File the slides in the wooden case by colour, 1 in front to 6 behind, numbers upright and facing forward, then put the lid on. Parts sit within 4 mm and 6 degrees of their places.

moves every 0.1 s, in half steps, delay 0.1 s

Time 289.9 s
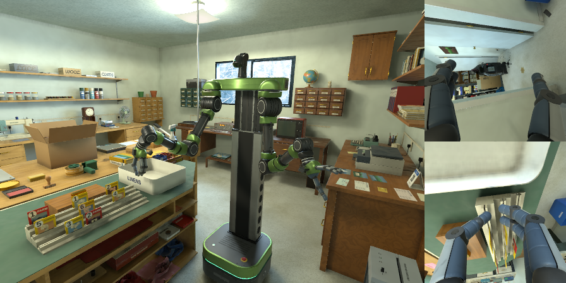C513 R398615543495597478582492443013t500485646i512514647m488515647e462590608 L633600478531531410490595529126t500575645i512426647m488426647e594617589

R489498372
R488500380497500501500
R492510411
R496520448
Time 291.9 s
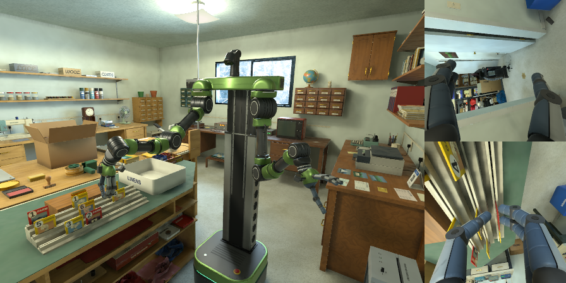C513 R377618483494597477582491443013t500485646i512514647m488515647e440570561 L614600446531531410490595529126t500575645i512426647m488426647e576617557

B536504500
B526502500
B515502500
hold
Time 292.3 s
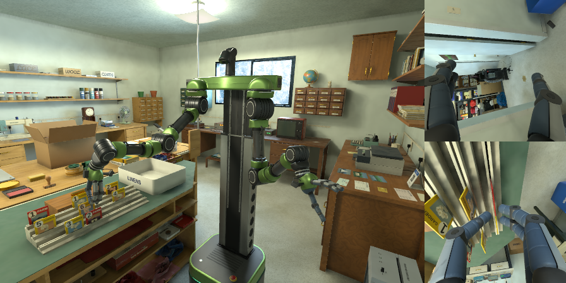C513 R371618473495597477582491443013t500485646i512514647m488515647e435570550 L608600435531531410490595529126t500575645i512426647m488426647e570617547

hold
hold
hold
hold
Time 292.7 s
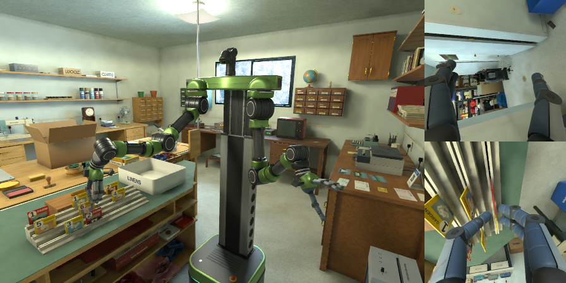C513 R372617474494597477582491444013t500485646i512514647m488515647e435570550 L609600436531531410490595529126t500575645i512426647m488426647e570617547

hold
hold
hold
hold
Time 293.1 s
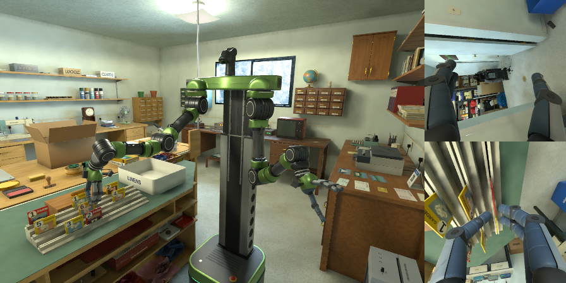C513 R372618473494597477582491443013t500485646i512514647m488515647e434570550 L609600435531531410490595529126t500575645i512426647m488426647e570617546

hold
hold
hold
R502514501
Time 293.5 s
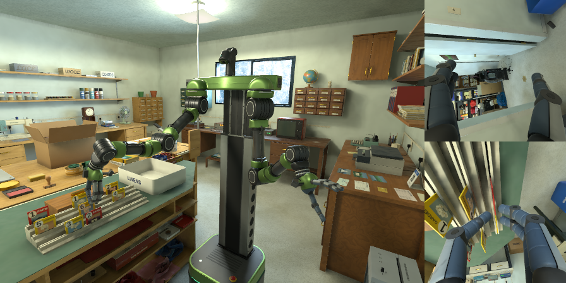C513 R372618473494597477582491443013t500485646i512514647m488515647e434570550 L609600436531531410490595529126t500575645i512426647m488426647e570617546

R504532501
R504548501
R504554501t500505500i500495500m500495500
R502546501t500506500i500494500
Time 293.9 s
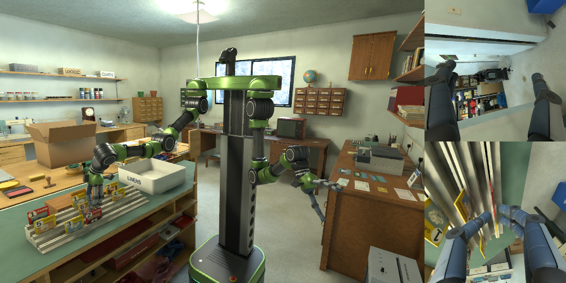C513 R372625473494597477582491443012t500485646i512514647m488514647e435570550 L609600436531531410490595529126t500575645i512426647m488426647e570617546

R501532503t500506500m500495500
R501516503t500506500i500494500m500494500
Rt500505500i500494500m500494500
Rt500502499i500498499m500497499
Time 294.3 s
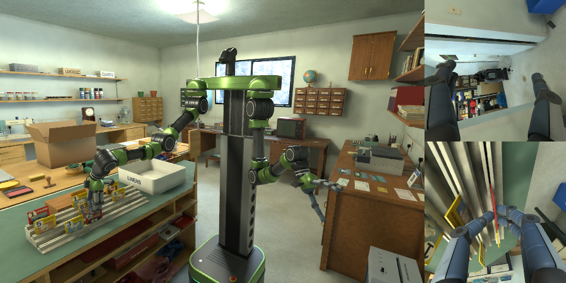C513 R372629473494597477582491443000t500491647i512508648m488508648e435570550 L609600436531531410490595529126t500575645i512426647m488426647e570617546

Rt500505497i500496498m500497498
Rt500509495i500494496m500495496
Rt500511494i500492496m500493496
Rt500510496
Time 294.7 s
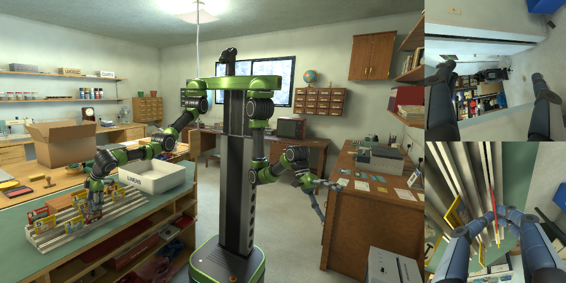C513 R372630473494597477582491443000t500493645i512508647m488508646e435570550 L609600436531531410490595529126t500575645i512426647m488426647e570617546

hold
Rt500509496
hold
hold
R499498504
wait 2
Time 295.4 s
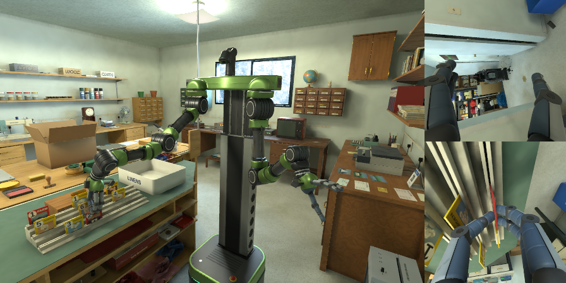C513 R372630473494597477582491443000t500493645i512508647m488508646e435570550 L609600436531531410490595529126t500575645i512426647m488426647e570617546

R498494506
R498486506
R498474506
R501456504
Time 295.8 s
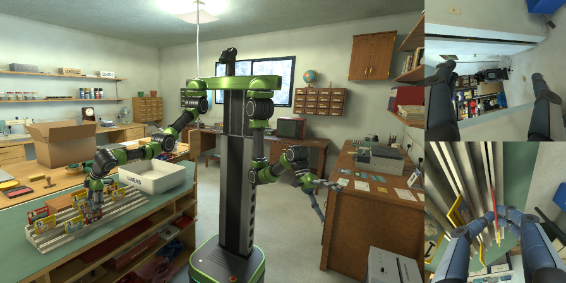C513 R372628473494597477582491443000t500493645i512508647m488508646e435570550 L609600436531531410490595529126t500575645i512426647m488426647e570617546

R501424504
R501394504
R496374511
R492374523
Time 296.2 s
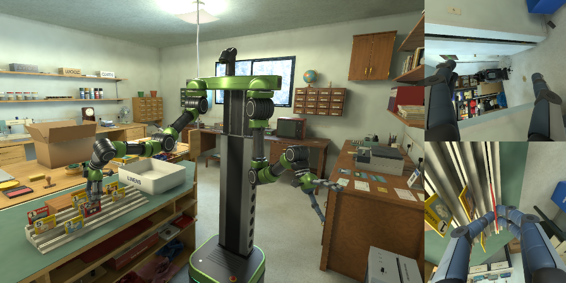C513 R372609474494597477582491443000t500493645i512508647m488508646e434569550 L609600436531531410490595529126t500575645i512426647m488426647e570617546

R478400554
R462432586497500501500
R451466614
R445484625497500501500
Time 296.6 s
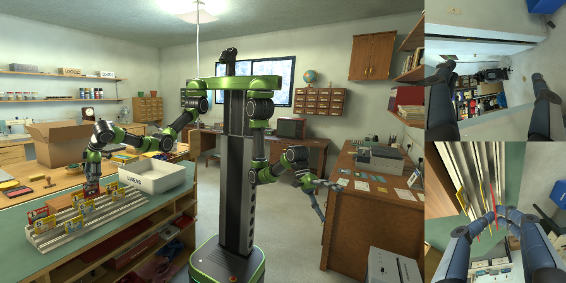C513 R366598486494597476582491444000t500493645i512508647m488508646e431574555 L609600435531531410490595529126t500575645i512426647m488426647e570617546

R444494627497500501500
R444496627
R445496625497500501500
R445496625
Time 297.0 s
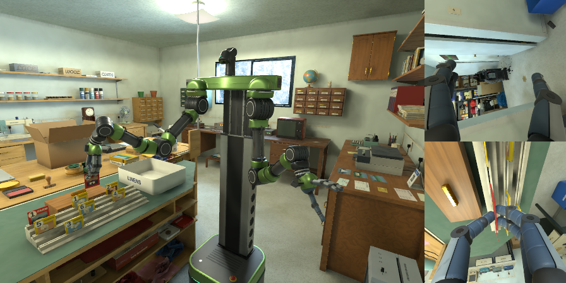C513 R356597507493596474582491444000t500493645i512508647m488508646e427583567 L609600436531531410490595529126t500575645i512426647m488426647e570617546

R444496627499500502500
R446496628499500502500
R446496628497500503500
R447496626
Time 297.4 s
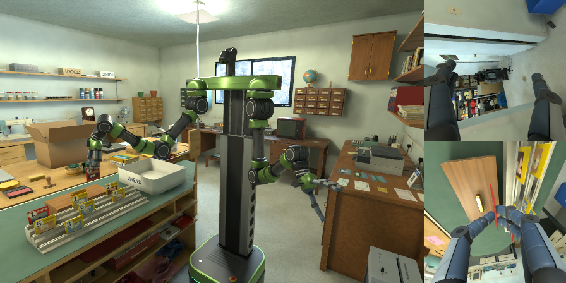C513 R346597529492596473582491444000t500493645i512508647m488508646e423588579 L609600436531531410490595529126t500575645i512426647m488426647e570617546

R447496626
R451494627499500502500
R455496628
R458494629497500503500
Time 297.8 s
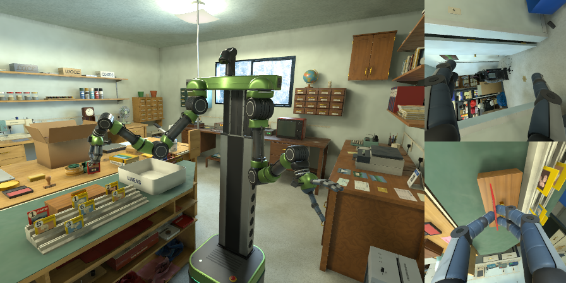C513 R336596553491595472582491444000t500493645i512508647m488508646e419591590 L609600436531531410490595529126t500575645i512426647m488426647e570617546

R464496631
R467494635497500503500
R475494635497500503500
R482494635
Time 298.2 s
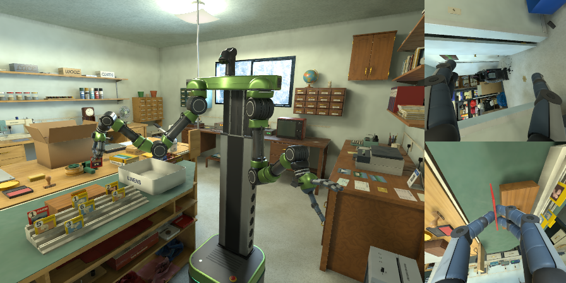C513 R330596573490595470583491444000t500493645i512508647m488508646e417593601 L609600436531531410490595529126t500575645i512426647m488426647e570617546

R490496636497500503500
R498496637
R509496636
R520494634499500502500
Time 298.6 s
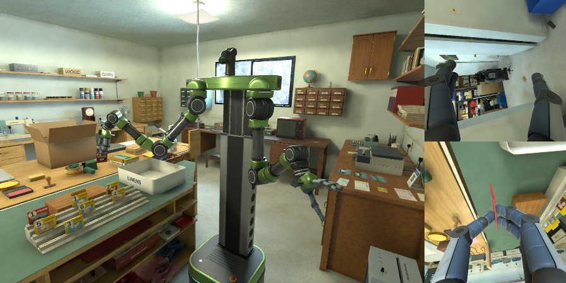C513 R329595597489594468583491444000t500493645i512508647m488508646e417595613 L609600436531531410490595529126t500575645i512426647m488426647e570617546

R534494630
R547494628497500501500
R560494622
R572496617t500508497i500491496
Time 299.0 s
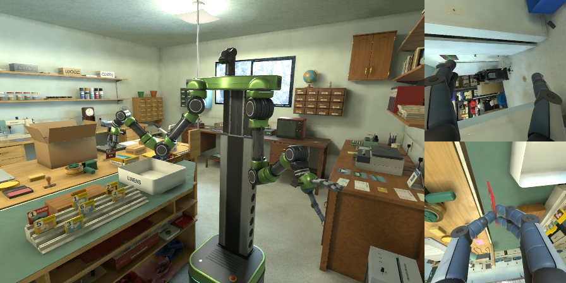C513 R336595619488594467583491444000t500493645i512508647m488508646e421598624 L608600436531531410490595529126t500575645i512426647m488426647e570617546

R581496610
R589496604499500502500
R593496601
R594496602497500501500
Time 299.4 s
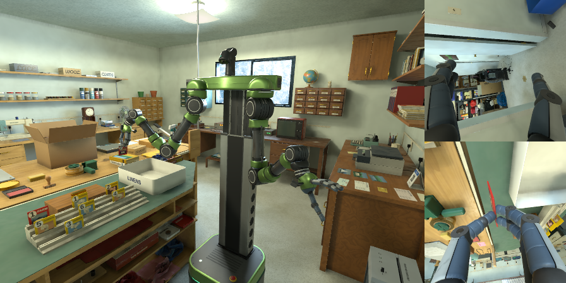C513 R350594638487593467583492444000t500493645i512508647m488508646e429603632 L608600436531531410490595529126t500575645i512426647m488426647e570617546

R594496602
R593500601498498499500
R583518591
R572540579
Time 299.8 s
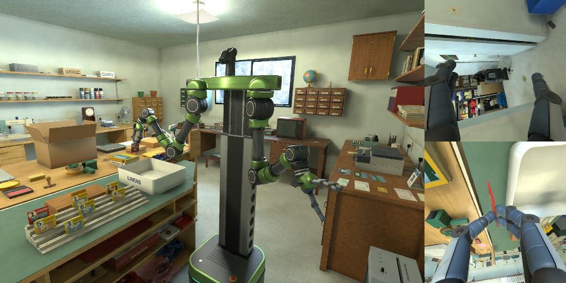C513 R365595656486593465583492445000t500493645i512508647m488508646e438606640 L609600436531531410490595529126t500575645i512426647m488426647e570617546

R548552550500500500500
R525550525
R508534507
hold
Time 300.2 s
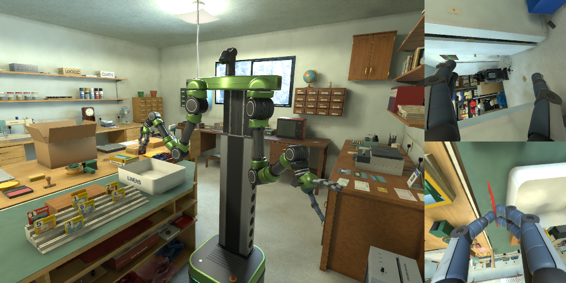C513 R371603662487593465583491445000t500493645i512508647m488508646e446610639 L609600436531531410490595529126t500575645i512426647m488426647e570617546

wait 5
R503498499
hold
hold
R502500501498500499500
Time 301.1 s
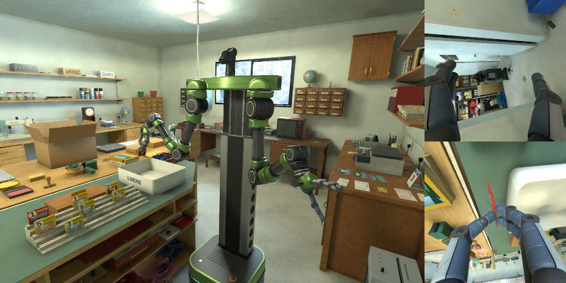C513 R371604662487593466583492445000t500493645i512508647m488508646e446610639 L609600436531531410490595529126t500575645i512426647m488426647e570617546

hold
hold
R502498501
B493502500
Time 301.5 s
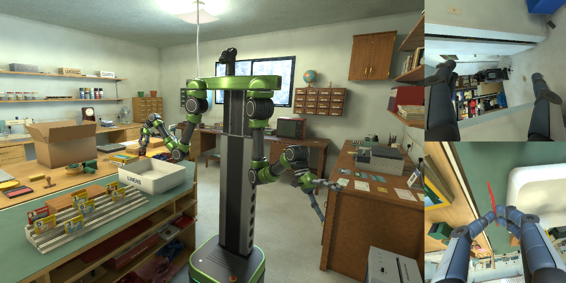C513 R371604662487593465583491445000t500493645i512508647m488508646e446610639 L609600436531531410490595529126t500575645i512426647m488426647e570617546

B481505500
B467509499
B455513499
B446516499
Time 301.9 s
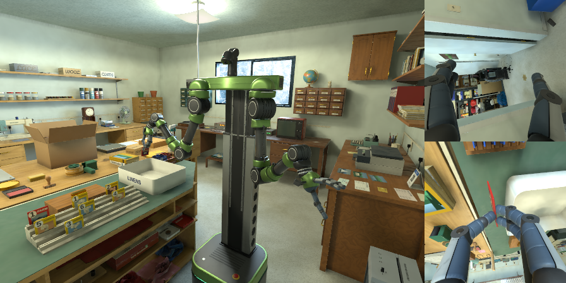C513 R380604670487593465583491445000t500493645i512508647m488508646e456610647 L617600443531531410490595529126t500575645i512426647m488426647e579617554

R508496503499500502500 B440517499
B438517498
B440517498
B445515499
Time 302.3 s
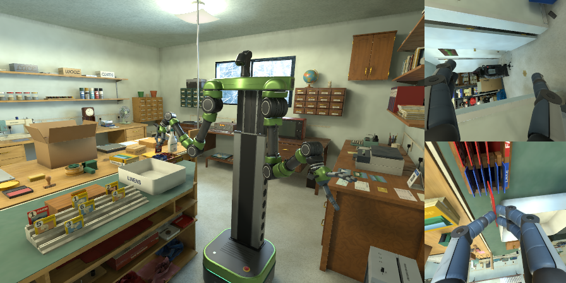C513 R402603687486593465583491445000t500493645i512508647m488508646e477610664 L638600460531531410490595529126t500575645i512426647m488426647e600617570

B453513499
B464510499
B477507499
B490503500
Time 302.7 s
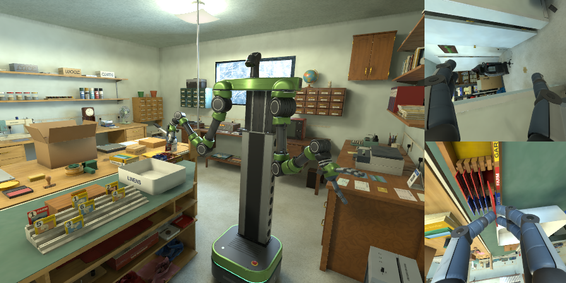C513 R416603699486592464583491444000t500493645i512508647m488508646e490610674 L652599470530531410490595529126t500575645i512426647m488426647e613617580

hold
hold
hold
hold
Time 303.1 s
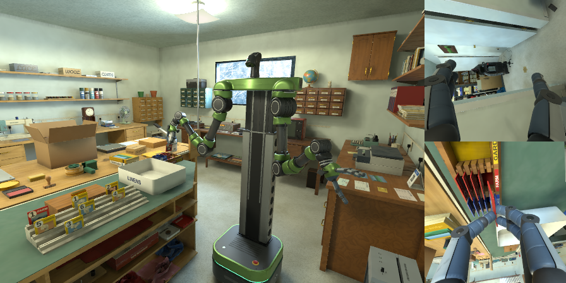C513 R415604697486593465583491444000t500493645i512508647m488508646e490610674 L650600469530531410490595529126t500575645i512426647m488426647e613617580

hold
hold
hold
hold
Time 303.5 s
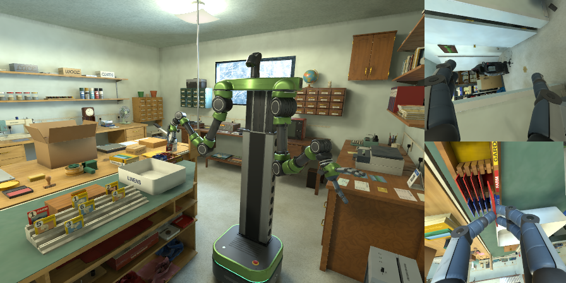C513 R416604698486593465583491444000t500493645i512508647m488508646e491610675 L651600470530531410490595529126t500575645i512426647m488426647e613617581

R499506502496500499500
R499514508492500497500
R497530514487500496500
R497544516483500494500
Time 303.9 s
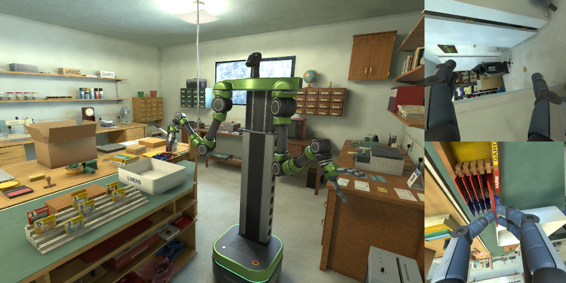C513 R415606699488591461582488445000t500493645i512508647m488508646e491610675 L651600470530531410490595529126t500575645i512426647m488426647e613617581

R496546511
R500540506
R502526501
R503518499
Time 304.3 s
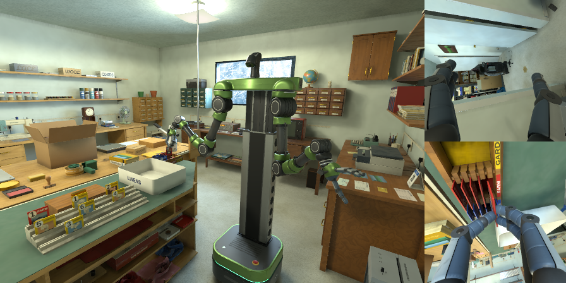C513 R415613700490589456582483446000t500493645i512508647m488508646e493610675 L651600470530531410490595529126t500575645i512426647m488426647e613617581

hold
hold
hold
hold
R500504500497500501500
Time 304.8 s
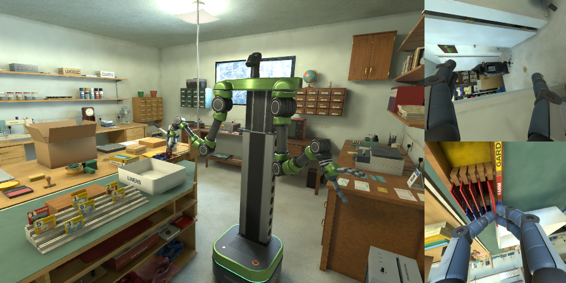C513 R415614700489589456582483446000t500493645i512508647m488508646e493611674 L651600470530531410490595529126t500575645i512426647m488426647e613617581

R500510500
R500514500
R502516501500502500500
R503514503
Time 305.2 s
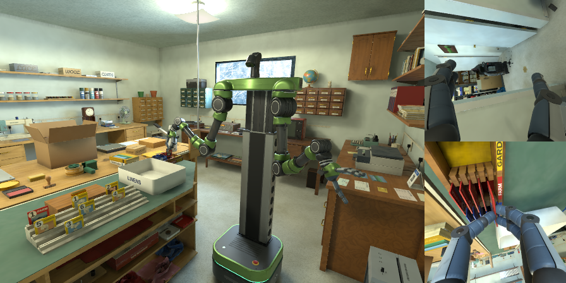C513 R414617700489589456582483446000t500493645i512508647m488508646e494611674 L651600470530531410490595529126t500575645i512426647m488426647e613617581

R503514503
R505510504
R505508504
R503508503503500499500
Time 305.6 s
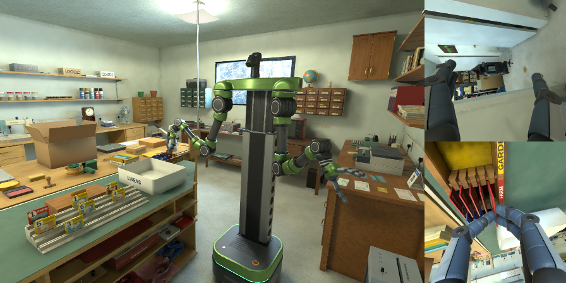C513 R415619700489589456582483445000t500493645i512508647m488508646e495612673 L651600470530531410490595529126t500575645i512426647m488426647e613617581

R502508501505500497500
R499512497508500496500i500490496m500493498
R497514495508500494500
R496518492511500493500
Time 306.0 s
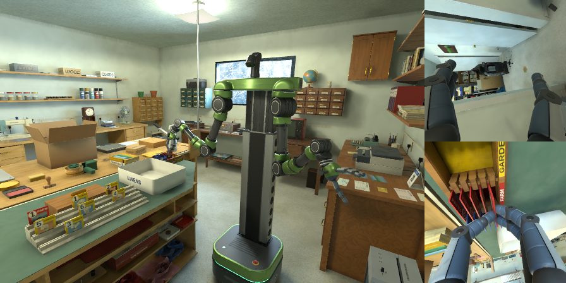C513 R415621700491591459581483444000t500493645i512507647m488508646e495612672 L651600470530531410490595529126t500575645i512426647m488426647e613617581

R497522490513500494500
R497522490512500496500
R499522491511500498500
R500518494508500496500
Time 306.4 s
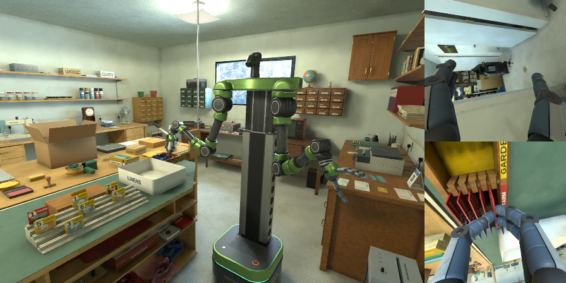C513 R414625698494594465581484443000t500493645i512507647m488508647e496613670 L651600470530531410490595529126t500575645i512426647m488426647e613617581

R499514496505500497500
R500508500
hold
R502500501
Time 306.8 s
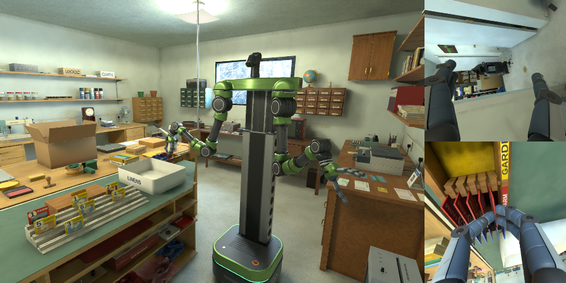C513 R414627698495594468581485443000t500493645i512507647m488508647e497613669 L651600470530531410490595529126t500575645i512426647m488426647e613617581

hold
hold
Rt500504499i500495498m500497499
R502496501t500501500i500499500m500499500
R502494501t500498500i500502500m500502500
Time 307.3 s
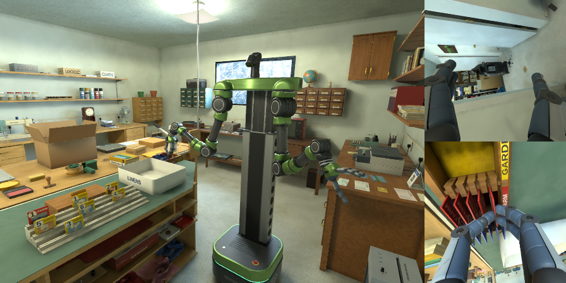C513 R414627698495594468581485443000t500492646i512508647m488509647e497613669 L651600470530531410490595529126t500575645i512426647m488426647e613617581

R502492501t500500499i500500499m500500499
R500478500t500499499i500501499m500501499
R499464496t500498500i500502500m500503500
R493452466502500501500t500493500i500507500m500506500
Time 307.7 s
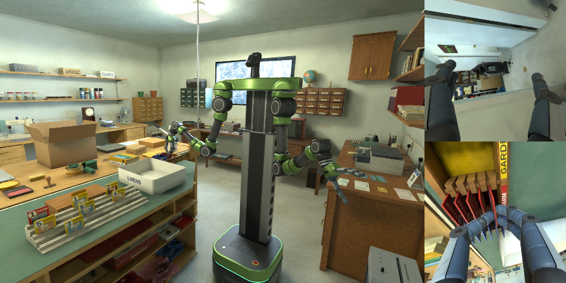C513 R413623697495594468581485443003t500490645i512510647m488511646e495612669 L651600470530531410490595529126t500575645i512426647m488426647e613617581

R486452430i500506500m500505500
R478462397i500504500m500503500
R473476379502500501500
R471486372
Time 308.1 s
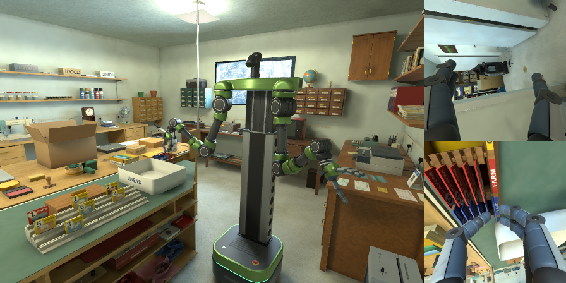C513 R410617683495595469581486443013t500484645i512514647m488514646e493612666 L651600470531531410490595529126t500575645i512426647m488426647e613617581

R470490370502498501500
R470490370
R470490370
R472488370502500501500
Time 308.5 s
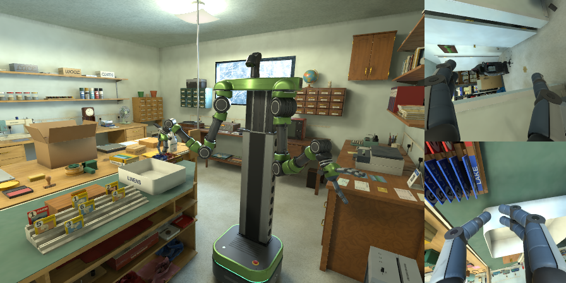C513 R405616660495595470581487443014t500484645i512514647m488514646e491612659 L651600470531531410490595529126t500575645i512426647m488426647e613617581

R472488370
R472488370
R470490370500500500500
R470490371502500501500
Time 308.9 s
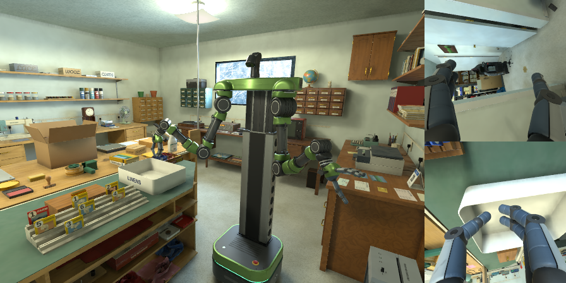C513 R400614637495596471581487443014t500484645i512514647m488514646e486610651 L651600470531531410490595529126t500575645i512426647m488426647e613617581

R470490371
R472488370502498501500
R472488370
R472488370
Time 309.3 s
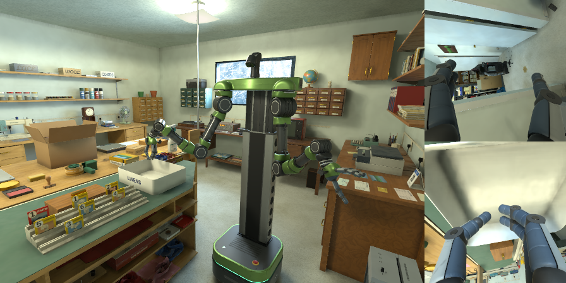C513 R395612614495596473582488443014t500484645i512514647m488514646e479606641 L651600470531531410490595529126t500575645i512426647m488426647e613617581

R470488371502500501500
R470488371
R470488370
R472490370501500503500
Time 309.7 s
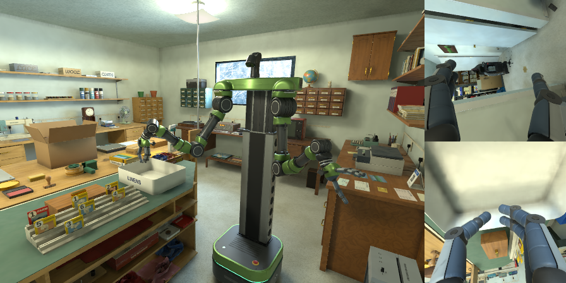C513 R389611591495596474581489443014t500484645i512514647m488514646e472599630 L651600470531531410490595529126t500575645i512426647m488426647e613617581

R472488370
R471488372502500501500
R471488372
R471488372502500501500
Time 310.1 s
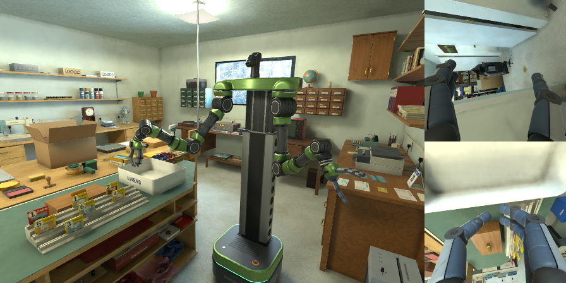C513 R384609568495597476582490443014t500484645i512514647m488514646e466589617 L651600470531531410490595529126t500575645i512426647m488426647e613617581

R471488372
R471488372
R473490379499498502500
R480492404
